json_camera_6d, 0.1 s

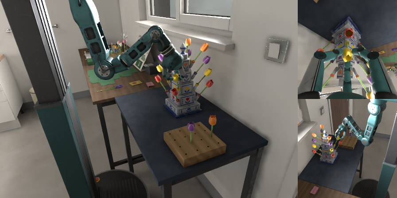R 131 -110 953, 24 54 81, -70 -48 52, 29, tips 0 -22 153, 19 11 153, -20 12 153. Base. Camera 608, -7 -88 -46
{"arm": {"position": [0.131, -0.110, 0.953], "rotation": [-0.671, 0.693, -0.263, -0.703, -0.482, 0.523], "gripper": 0.029, "thumb": [0.000, -0.022, 0.153], "index": [0.019, 0.011, 0.153], "middle": [-0.020, 0.012, 0.153]}, "base": [0.000, 0.000, 0.000]}

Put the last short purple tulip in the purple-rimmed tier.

{"arm": {"position": [0.131, -0.110, 0.953], "rotation": [-0.671, 0.693, -0.263, -0.703, -0.482, 0.523], "gripper": 0.033, "thumb": [0.000, -0.024, 0.153], "index": [0.021, 0.012, 0.153], "middle": [-0.022, 0.013, 0.153]}, "base": [0.000, 0.000, 0.000]}
